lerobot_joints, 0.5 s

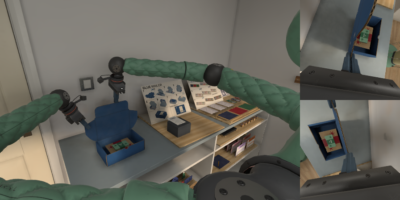R joints 98 4 -87 74 84 -88 -31, 868 229 288, 25 5 -97, 95 19 26, 0. L joints 89 63 -88 93 112 -71 -51, 836 397 178, 11 -49 -87, -98 -22 0, 2. Torso joints 660. Base. Camera 5 413 604, 85 -39 -34, -42 -91 -1
{"right_j1.pos": 98.5, "right_j2.pos": 4.1, "right_j3.pos": -86.7, "right_j4.pos": 74.5, "right_j5.pos": 83.9, "right_j6.pos": -87.9, "right_j7.pos": -30.9, "right_grip.pos": 0, "left_j1.pos": 88.8, "left_j2.pos": 62.9, "left_j3.pos": -87.5, "left_j4.pos": 92.6, "left_j5.pos": 112.0, "left_j6.pos": -71.3, "left_j7.pos": -51.3, "left_grip.pos": 2, "t1.pos": 660.0, "forward.pos": 0.0, "left.pos": 0.0, "turn_left.pos": 0.0}

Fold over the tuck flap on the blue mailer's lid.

{"right_j1.pos": 97.9, "right_j2.pos": 5.5, "right_j3.pos": -86.7, "right_j4.pos": 78.6, "right_j5.pos": 83.3, "right_j6.pos": -88.1, "right_j7.pos": -28.1, "right_grip.pos": 0, "left_j1.pos": 88.8, "left_j2.pos": 62.8, "left_j3.pos": -87.5, "left_j4.pos": 92.3, "left_j5.pos": 112.0, "left_j6.pos": -71.3, "left_j7.pos": -51.4, "left_grip.pos": 0, "t1.pos": 659.5, "forward.pos": 0.0, "left.pos": 0.0, "turn_left.pos": 0.0}
